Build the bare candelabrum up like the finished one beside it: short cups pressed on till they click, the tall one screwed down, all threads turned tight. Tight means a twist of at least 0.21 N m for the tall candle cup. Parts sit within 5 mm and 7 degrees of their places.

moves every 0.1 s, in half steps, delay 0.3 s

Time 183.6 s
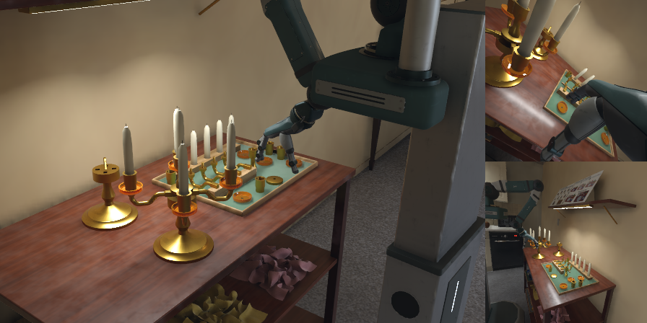C524 R525640561500600500425500566096t515488623i521606624m504606625e517510573

hold
Rm500498500
Ri498500500m500481499
Ri496500500m500456485
Ri495500500m501445462
Rm502459456
Ri498500500m502483469
Rm501496487
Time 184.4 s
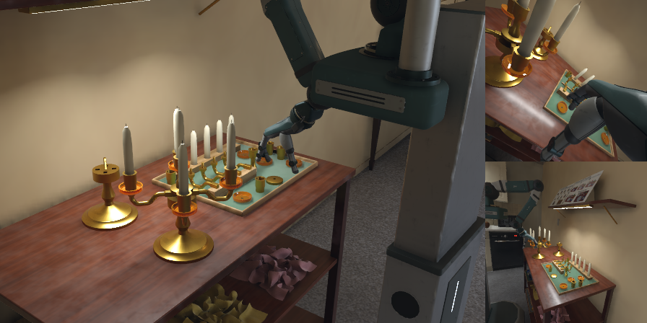C524 R525640561500600500425500566080t515488623i518606624m504561609e517510573

Rm500499494
Rt500501500i499499500m500500496
R498502511500502500500t500511501i499489501m500500497
R497504527500508500500t500514501
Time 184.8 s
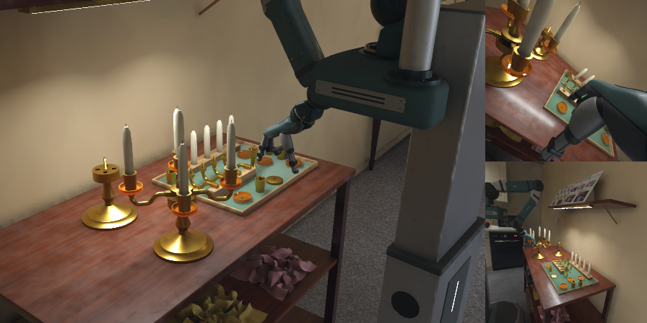C524 R525640561500600500425500566072t515488623i516605624m506544578e517510573

R494506548500512500500t500515501i500486501
R491506565500516500500t500513500i501487500
R490506580500518500500t500513500i501487500
R488506592500518500500t500513500i500488500
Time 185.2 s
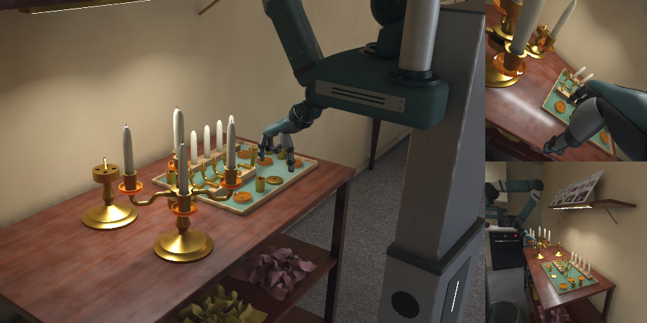C524 R524641566500600500428500569052t515501624i515593625m506544575e520508575

R489506598500518500500t500507500i500494500m500500499
R489506598500516500500t502523496i502478496m500500497
R489506598500514500500t500502500i500498500m500500499
R489506598500514500500t500505499i500493499
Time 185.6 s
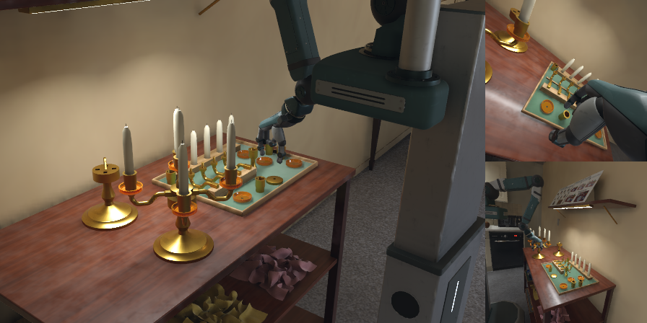C524 R522642582500600500437500577031t515515624i515578625m506544575e526505580

R489506598502512500500t499492501i499508501m500500502
R489508598502510500500i499505501
R489510598500510500500
R489510598500510500500
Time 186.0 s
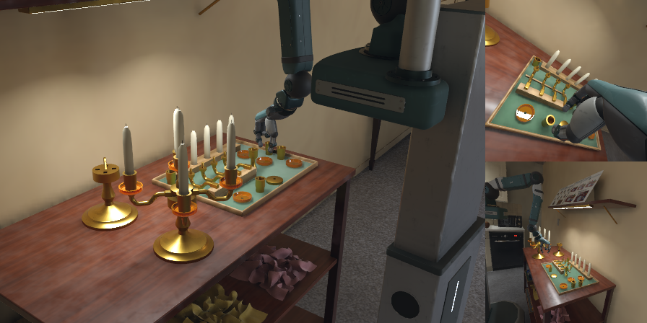C524 R519644605500600500446500584019t516523624i516570624m506544574e536503586

R489512596502508500500
R489516598502508500500
R489522596500508500500
R489526594500508500500
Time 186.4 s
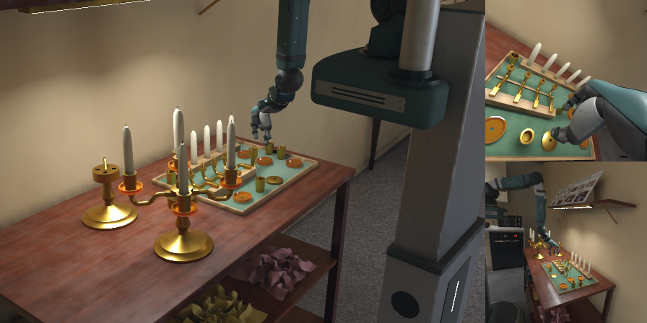C524 R517646623500600499452501588026t515519624i515575626m506544575e539505589

R491532584502506502500
R491538567502504502500
R495538546
R499534525
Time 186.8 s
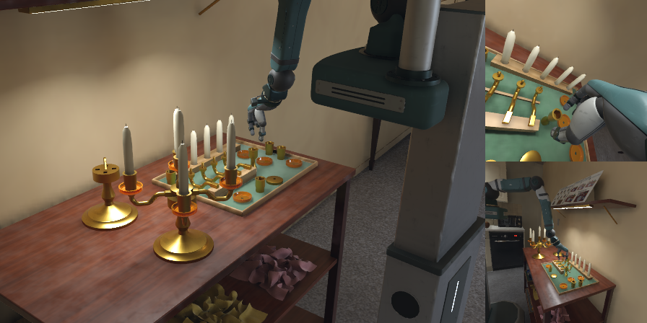C524 R514651644500600499456501590026t515519624i515575626m506544575e542513593

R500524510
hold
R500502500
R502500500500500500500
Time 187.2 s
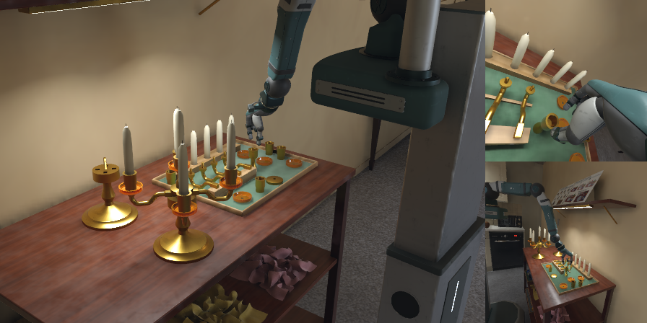C524 R513658652500600500458500591026t515519624i515575626m506544575e543524596

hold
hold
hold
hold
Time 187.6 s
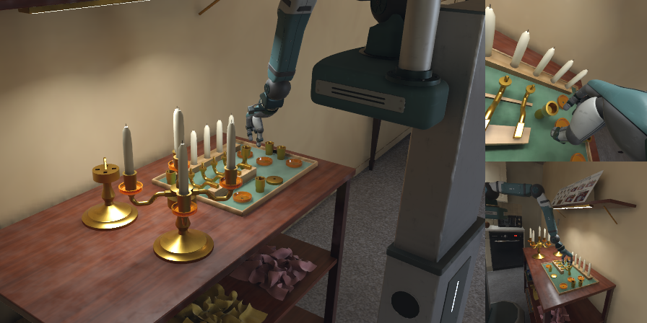C524 R513659652500600500458500591026t515519624i515575626m506544575e544526596

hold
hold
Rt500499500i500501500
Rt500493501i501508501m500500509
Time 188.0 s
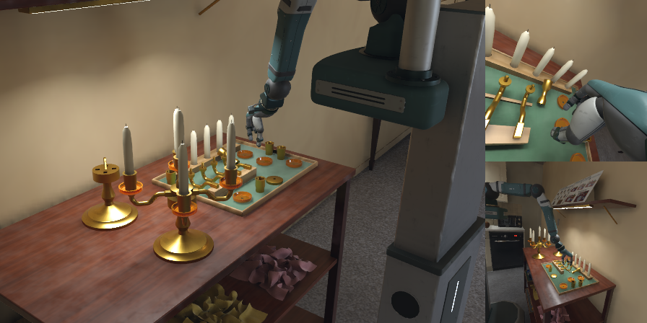C524 R513659652500600500458500591026t515519624i515575626m506544575e544526596

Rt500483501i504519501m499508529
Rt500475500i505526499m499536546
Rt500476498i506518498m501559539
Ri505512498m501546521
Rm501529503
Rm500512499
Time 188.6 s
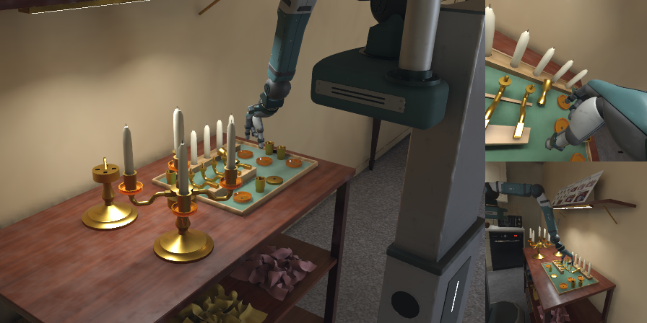C524 R513659652500600500458500591068t515498625i519599626m505563616e544526596

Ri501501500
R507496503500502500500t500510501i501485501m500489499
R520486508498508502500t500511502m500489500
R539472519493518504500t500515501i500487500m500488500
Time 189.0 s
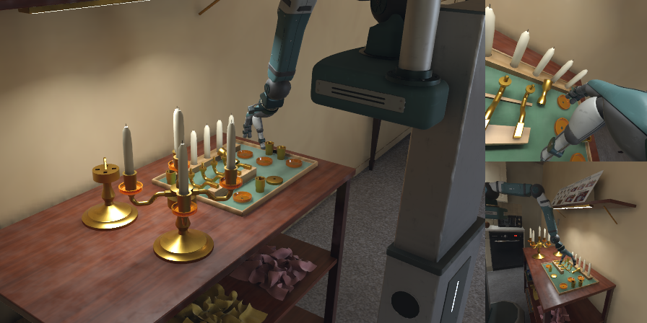C524 R513659652500600500458500591096t515488623i523606624m506604626e544526596

R559458527485530507500t500512500i500489500m500488500
R574448534477542509500t500510500i500489500m500488500
R583442536474550511500t500510500i500495500m500489500
R588438539470558514500t500503500i500496500m500495500
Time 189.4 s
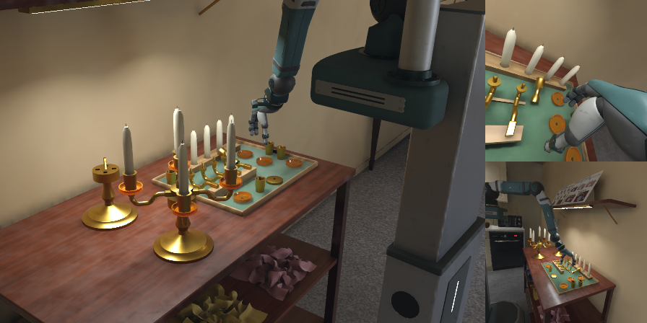C524 R521654656497600495470504595070t515504625i524588625m506590625e548520597

R588440539468562515500t500502500m500497500
R590440541468566513500t500502500
R592440538468568513500t500503500
R592442538469568510500t500502500i500498500m500498500
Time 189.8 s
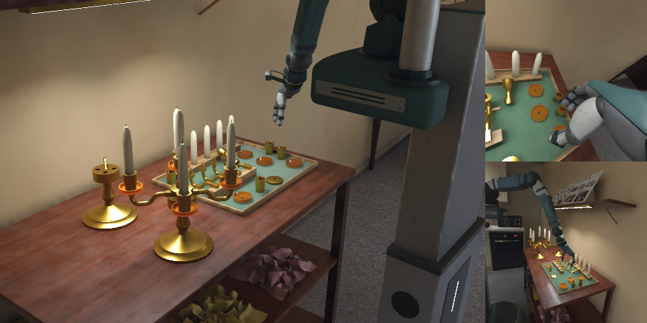C524 R536643662483597480503520598055t515511625i524581625m506580625e557512599

R594444538469570510500t500509499i499495500m500495499
R595448538471570508500t500501500i500501500m501500500
R595452538473568506500i500502500
R593460536475562505500t500497500m500503500
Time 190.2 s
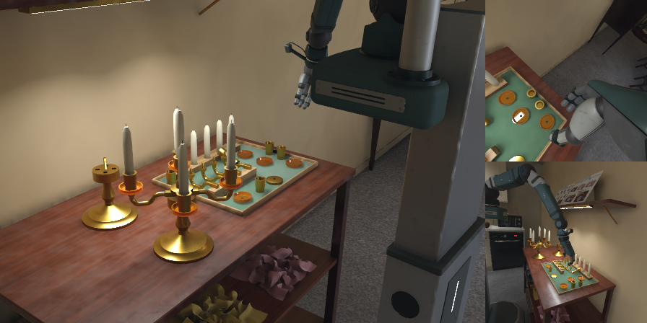C524 R556628670459587473551546573048t515515625i524577626m506577625e572506600

R586470533478552502500
R573482526484540501500
R553494522492526500500
R533500514496512501500
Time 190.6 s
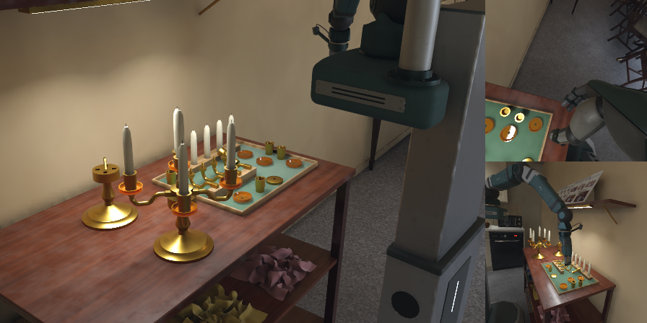C524 R573620677446581479572558538050t515515625i524579625m507579625e580509601

R513502505
hold
hold
hold
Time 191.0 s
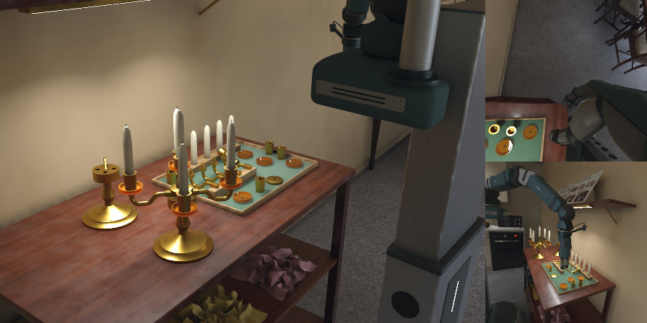C524 R583618681442580483577560522050t515514624i524579625m506579625e586517602

B498500500
B490500500
B478500500
B465500500
B454500500
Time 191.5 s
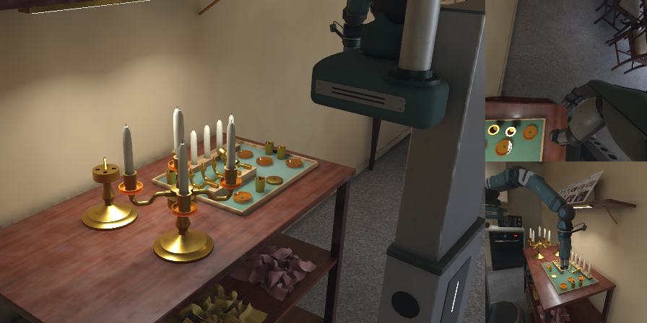C524 R583619681442580483577560522050t515514624i524579625m506579625e586517602

B445500500
B439500500
B436500500
B435500500
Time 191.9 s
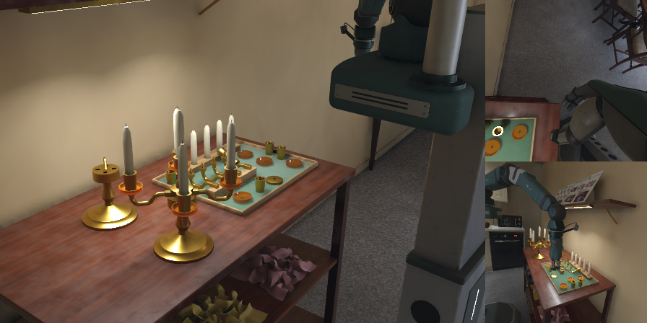C524 R593619672442580483577560522050t515514624i524579625m506579625e596517593

B436500500
B440500500
B447500500
B456500500
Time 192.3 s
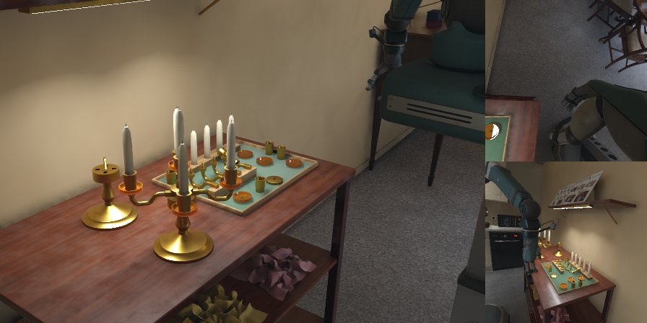C524 R616618652442580483577560522050t515514624i524579625m506579625e621517571

B467500500
B479500500
B491500501
B498500507
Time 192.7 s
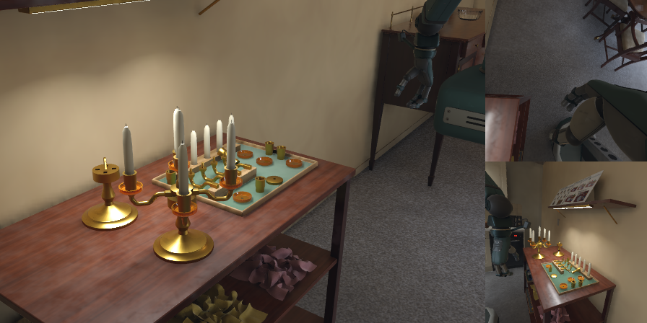C524 R631618639442580483577560522050t515514624i524579625m506579625e634517561

B501500520
R498500500 B501500535
R498498498 B500500548
B500500559
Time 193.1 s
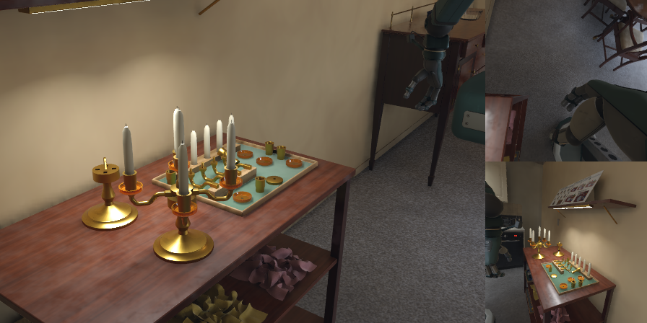C524 R633619636442580482576560523050t515514624i524579625m506579625e636517557

R498500498 B500500567
B500500572
R498500498 B500500575
B500500575
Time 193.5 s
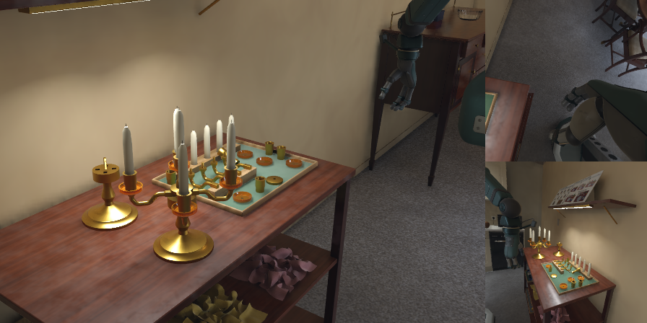C524 R611618633445580475573560533050t515514624i524579625m506579625e625517556

B500500571
B500500564
B500500556
R502500502 B500500544
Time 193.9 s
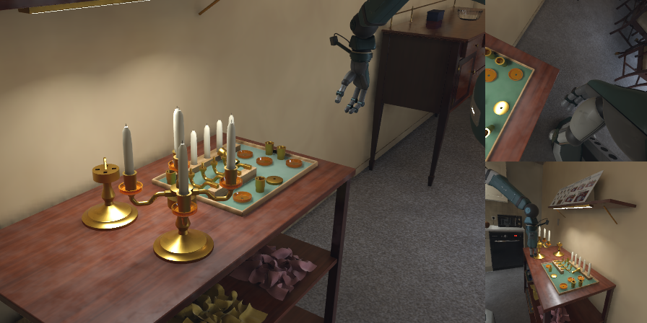C524 R570618620453580463563560549050t515514624i524579625m506579625e601516547

B500500531
R502500502 B500500517
R503500504 B502500504
B510500495
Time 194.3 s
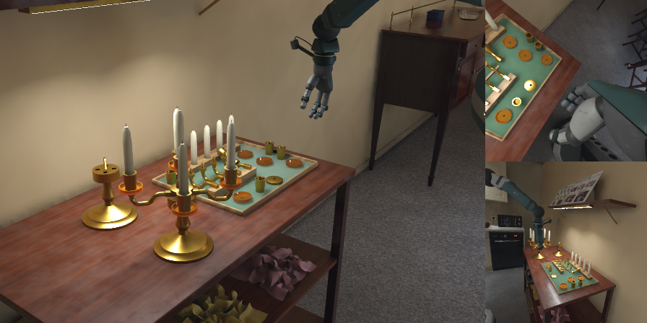C524 R549618608459580456555560558050t515514624i524579625m506579625e591517542

B522500488
B533500483
B543499478
R500500500 B551499473
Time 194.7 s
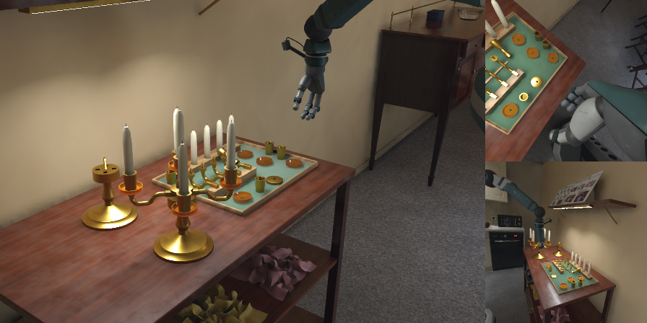C524 R544618607459580455554560559050t515514624i524579625m506579625e586517542

R502500502500502500500 B559498470
B564498469
R498502500 B567498468
B567498468
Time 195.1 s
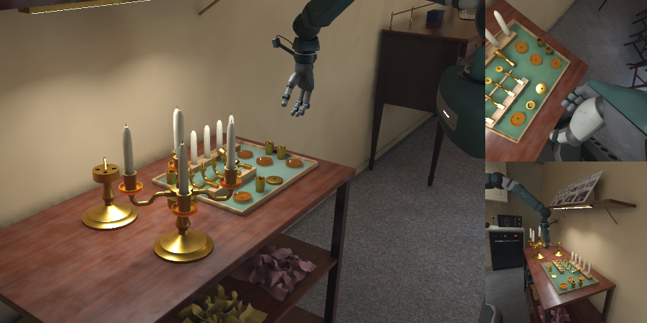C524 R535618617456580458558560555050t515514624i524579625m506579625e572517550

B566498468
B564498469
B559498472
B552499475
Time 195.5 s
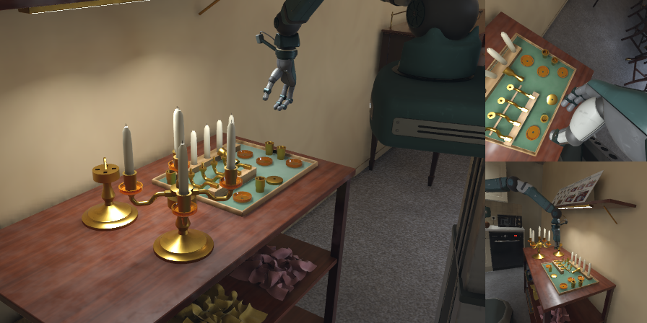C524 R524619631453580463563560550050t515514624i524579625m506579625e557517559

B543499480
B533499483
R502498498 B523500488
B511500496
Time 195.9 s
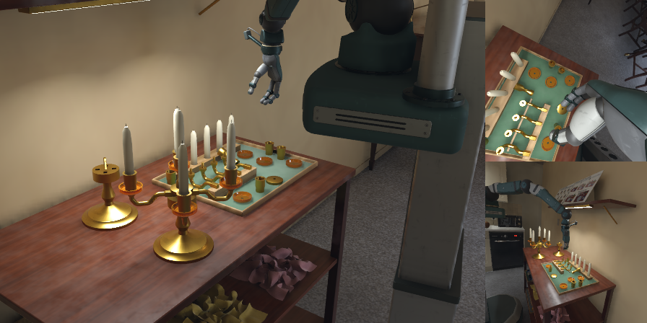C524 R514619646450580467567560544050t515514624i524579625m506579625e541517572

hold
hold
hold
hold
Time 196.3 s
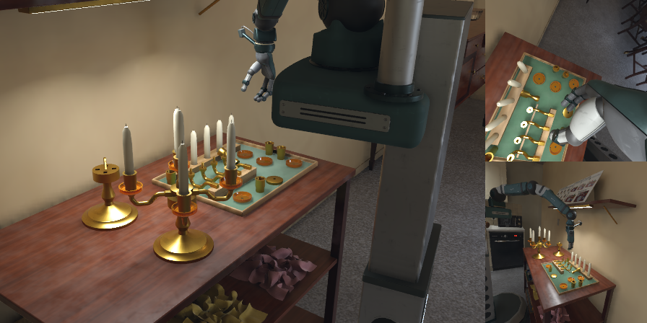C524 R510619652449580468568560542050t515514624i524579625m506579625e534517577

hold
hold
hold
hold
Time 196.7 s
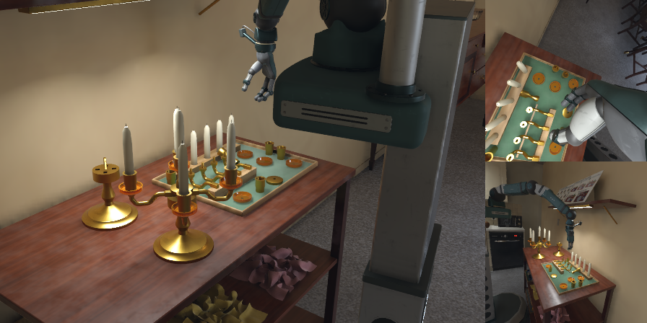C524 R510619652449580468568560542050t515514624i524579625m506579625e534516577

hold
R500502500
R500508500e500508500
R500518500e500520500
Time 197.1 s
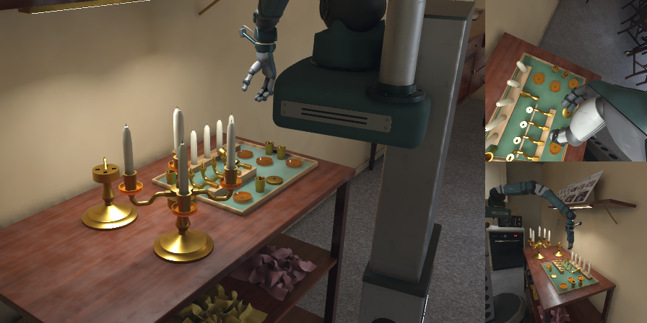C524 R510618652449580468568560542050t515514624i524579625m506579625e534516577

R500532500e500532500
R500542500e500540500
R500548500e500546502
R500548500e500546500
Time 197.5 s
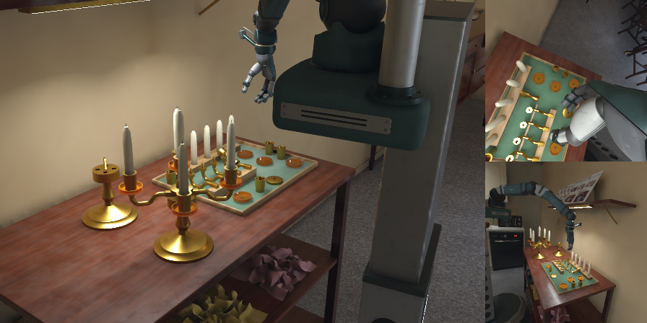C524 R510621652449580468568560542050t515514624i524579625m506579625e534519577

R500542500e500542500
R500538500e500540500
R500540500e500540500
R500540500e500540500
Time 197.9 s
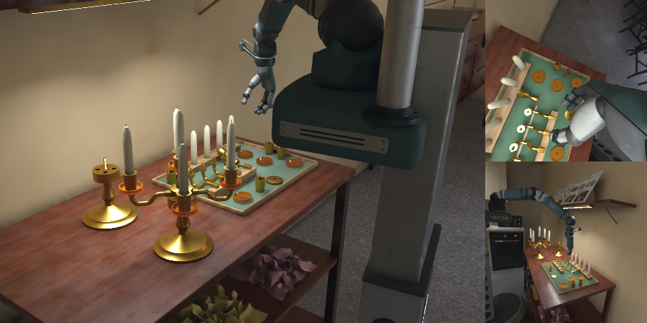C524 R510632652449580468568560541050t515514624i524579625m506579625e534530577

R500540500e500540500
R500542500e500542500
R500538500e500538500
R500534500e500534500
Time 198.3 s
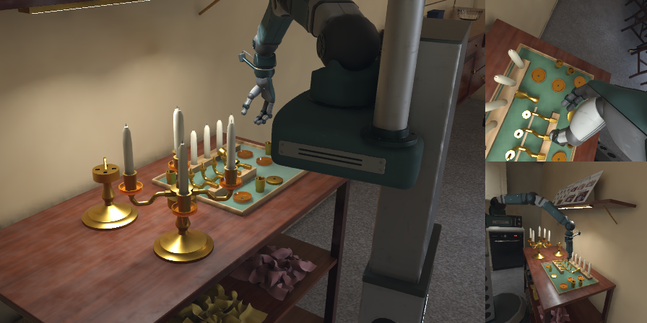C524 R510640652449580468568560542050t515514624i524579625m506579625e534539577

R500534500e500534500
R500532500e500532500
R500530500e500530500
R500528500e502528498
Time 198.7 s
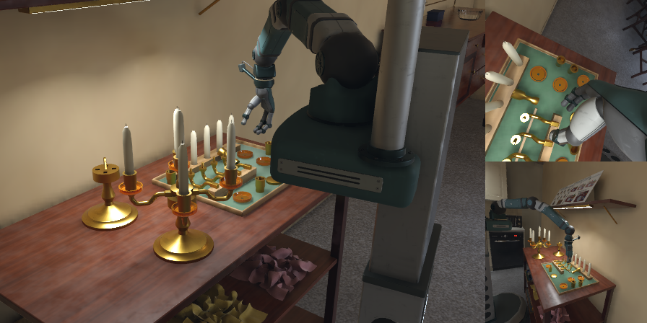C524 R510648652449580468568560542050t515514624i524579625m506579625e534547577

R500532498e500534498
R500538498e500538498
R500534500e500538498
R500522502e500526498
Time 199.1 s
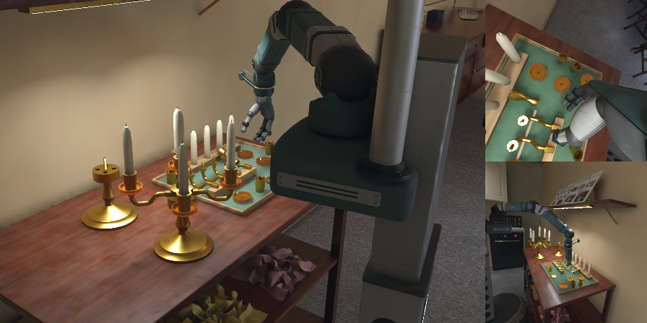C524 R510654652449580469568560542050t515514624i524579625m506579625e534552577

R500510500
hold
hold
hold
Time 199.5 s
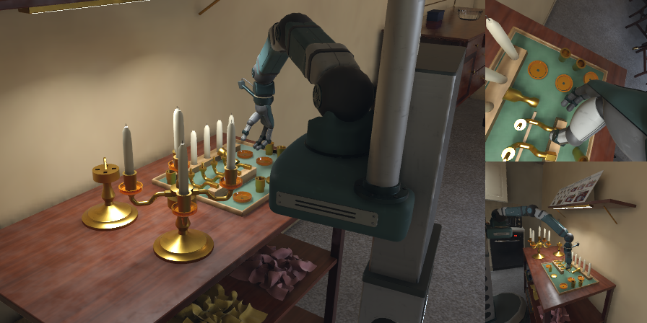C524 R510661652449580469568560542050t515514624i524579625m506579625e534559577

hold
R498506500t500504500i500496500m500497500
R494512499t500513500i500488500m500489500
R489518498500498500500i500488500m500488500
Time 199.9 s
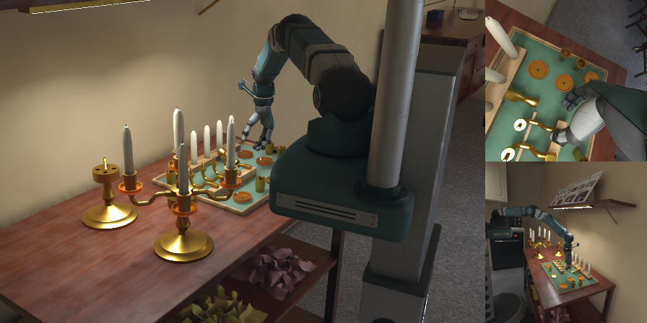C524 R510661652449580468568560542050t515514624i524579625m506579625e534559577

R486520501t500511500i500487500m500488500
R484524499500498500500t500509500i500494500
R482528500500498500500t500503500i500494500m500495500
R479530498t500503500m500496500
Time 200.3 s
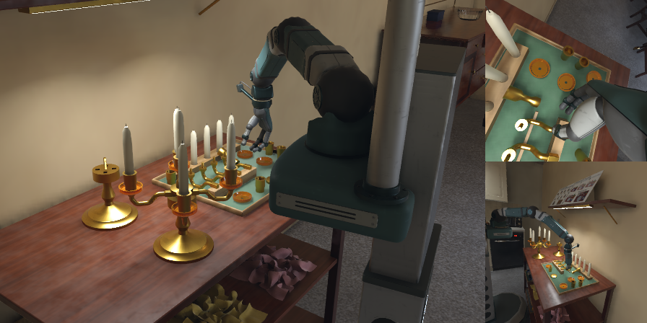C524 R508664652449580468568560542025t515527624i524566626m506567625e533562577

R479532498500498500500t500503499i500496499m500498499
R483530495t501513496i499493498m500494498
R485526495502498500500t500501500i500501500m500499500
R487520495502496500500i500502501
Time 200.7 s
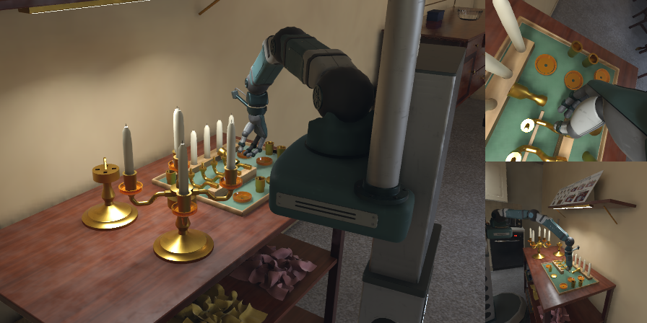C524 R504671652449580467567560543014t515532624i524560625m506561625e531569578

R489516494
R491514496i500501500
R493510495500500500500
R497506496
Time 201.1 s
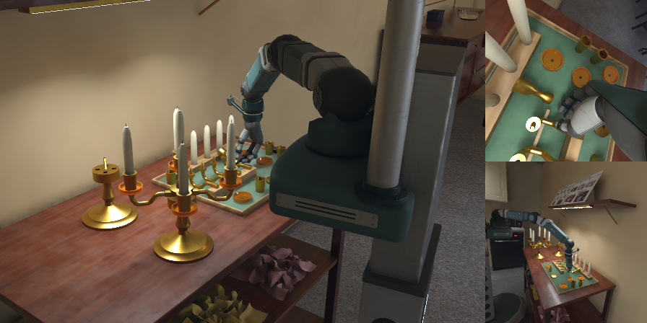C524 R501675651450580466566560545012t515534624i524560626m506560625e529572577

hold
hold
hold
R495508495
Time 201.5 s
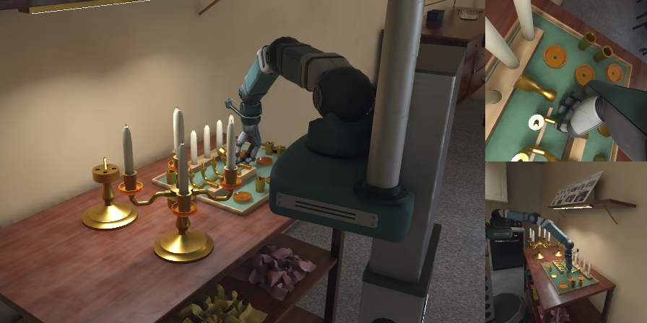C524 R501677650450580466566560545012t515533624i524561625m506560625e529573577

R492516491
R490518490
R490516492
R491514494500498500500
R493514495
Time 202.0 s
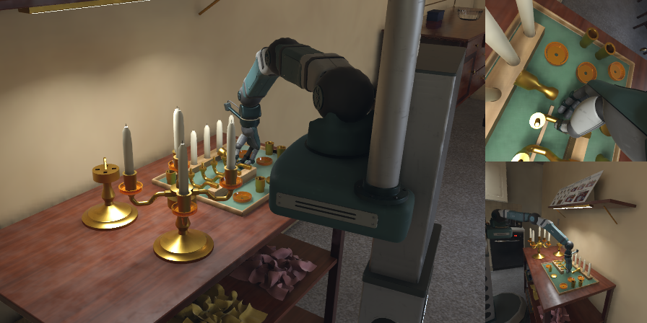C524 R499679649450580466566560545012t515533624i524561625m506560625e528574577

R495508497
hold
Rt500505500i500495500m500497501
hold
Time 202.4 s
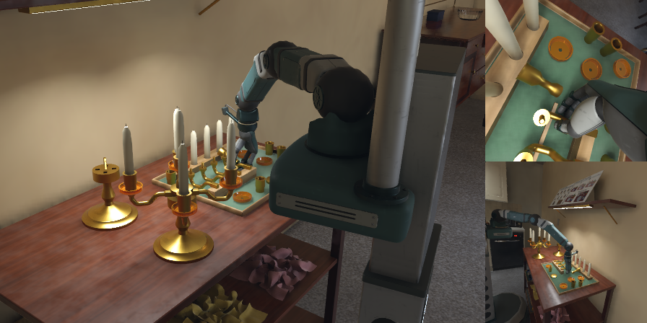C524 R498682648450580466566560545013t515533624i524561625m506560625e527576577

Rt500501500i500495500m500496500
Ri500498500m500495500
Rt500503499m500499499
Rt501512497i499496498m500497498
Rt502520493i498493497m500494496
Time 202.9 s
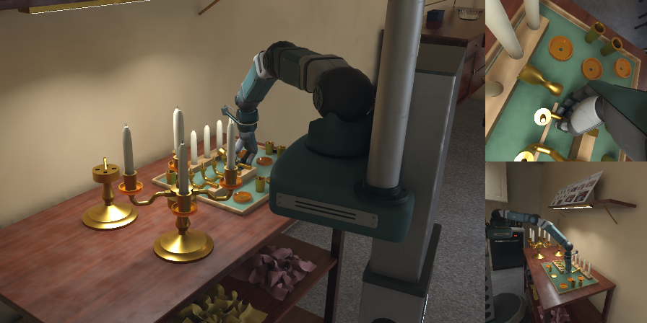C524 R498682648450580466566560545008t515534625i524557626m506557626e527576577

Rt502523491i498490496m499491495
hold
Rt502521492
hold
Ri497489496
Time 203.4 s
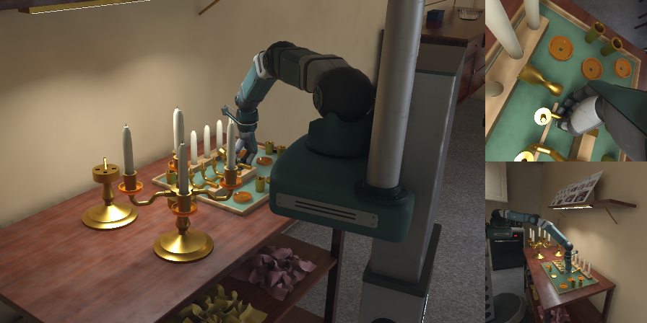C524 R498682648450580466566560545004t515537624i524556625m506556625e527576577

hold
R500498500
R500490500
R500478498
R500470498
R500472500
R500482500
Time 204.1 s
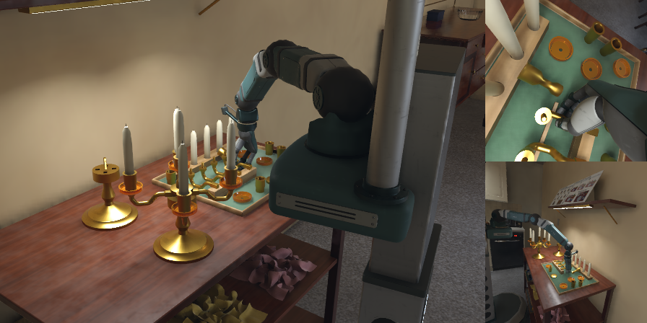C524 R497681648450580466566560545004t515537624i524556626m505556625e527575577

hold
R500498500
hold
R500496500
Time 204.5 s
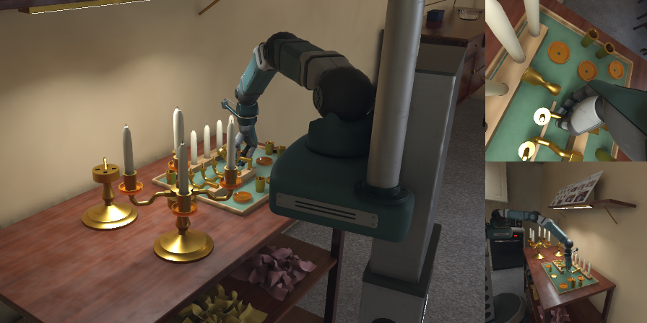C524 R497676647450580466566560545004t515537624i524556626m505556625e527570577

R494480493500494500500
R484460483500488500500
R466444464500476500500
R450438447498466500500
R433436430498454498500
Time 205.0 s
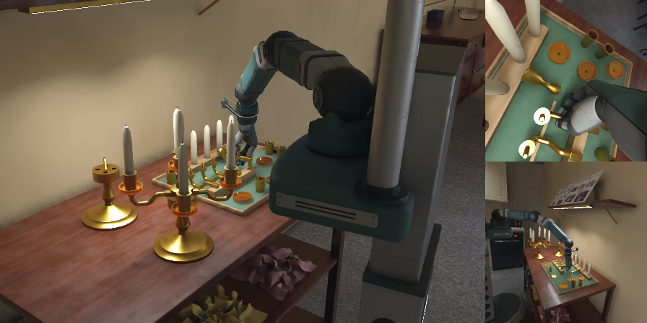C524 R497674646451580465564560547004t515537624i524557626m505556625e526565576

R425436421498446498500
R417440415498440500500
R417444413498438500500
R414448411498438498500
